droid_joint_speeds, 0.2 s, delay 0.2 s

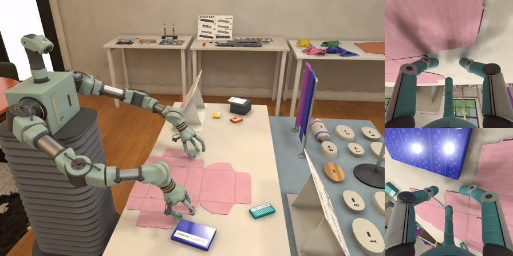R joints 68 30 -69 52 -128 70 35, 721 -276 31, 40 16 -90, -76 61 -23, 48, tips 0 -32 147, 28 16 146, -28 16 146. L joints 62 26 -67 69 -152 70 130, 713 174 26, 54 -13 -83, -21 94 -28, 48, tips 0 32 147, 27 -16 146, -28 -16 147. Torso joints 349. Base. Camera 896 -1203 942, -13 86 -48, 99 14 -2

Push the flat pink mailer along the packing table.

[0.00, -0.01, 0.00, -0.02, 0.01, 0.00, -0.01, 0.66, 0.000, 0.000, 0.000, 0.000, 0.000, 0.000, 0.000, 0.000, 0.000, 0.00, -0.01, 0.00, -0.01, 0.00, 0.00, -0.01, 0.66, 0.000, 0.000, 0.000, 0.000, 0.000, 0.000, 0.000, 0.000, 0.000, 0.000, 0.000, 0.000, 0.00]
